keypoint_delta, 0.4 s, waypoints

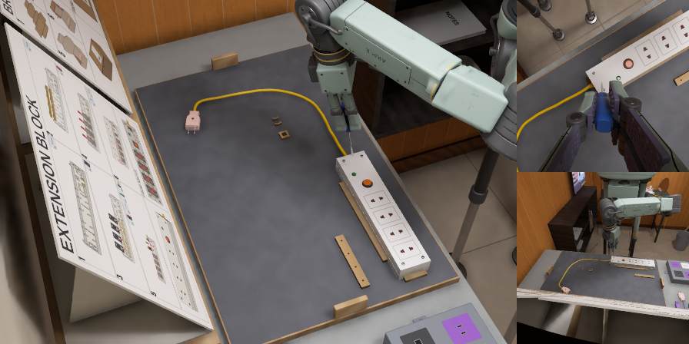R 142 957 941, 22 97 -6, -19 -2 -98, 14. Base. Camera 1124, -2 76 65, 100 2 0

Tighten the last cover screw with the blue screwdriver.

R506497477467500536513501564 B500500500
